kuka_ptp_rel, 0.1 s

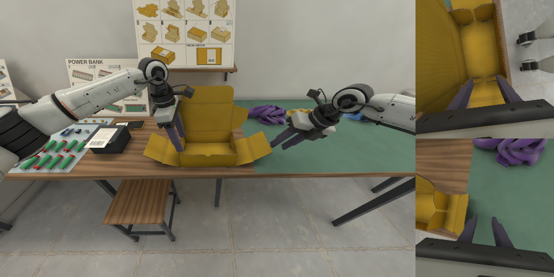R joints 95 63 -98 98 -86 64 36, 541 -286 59, 29 25 -92, 1 -96 -26, 42. L joints 86 26 -78 78 -91 92 -39, 540 104 81, 1 -15 -99, -100 0 -1, 68. Torso joints 301. Base. Head 0 43. Camera 152 0 456, 73 0 -68, 0 -100 0

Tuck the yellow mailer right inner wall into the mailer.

L: GRIP(67.6)
